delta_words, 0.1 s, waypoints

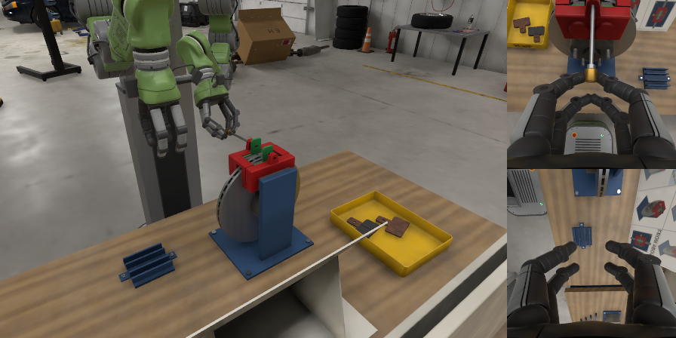R -176 291 585, 0 100 0, 56 0 -83, 40, tips 18 -28 146, 18 28 147, -18 28 147, -18 -28 146. L -78 378 826, 35 78 -51, -82 0 -57, 10, tips 18 12 146, 18 -14 146, -18 -5 145, -18 5 146. Base. Camera 640, 0 51 86, 100 0 0

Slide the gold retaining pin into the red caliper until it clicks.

R right 0 ccw 1 open 1t500501499i500500500m500500500r500500500 L up 4 tipaway 1 tipleft 1 close 10t500473484i500538476m500535474r500464473 B500500500
